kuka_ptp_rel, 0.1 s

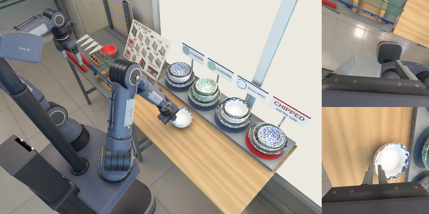R joints -37 43 -45 119 22 12 -94, 454 -215 75, 28 -7 -96, 92 -24 29, 13. L joints -5 -7 -3 96 -20 92 2, 330 308 383, 0 0 -100, 0 -100 0, 110. Torso joints 531. Base. Camera -150 -604 1084, 50 38 -78, 56 -83 -5

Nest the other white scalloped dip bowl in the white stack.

R: PTP_REL {A1 0.88, A2 0.41, A3 0.77, A4 -0.16, A5 0.07, A6 -0.59, A7 -0.15}
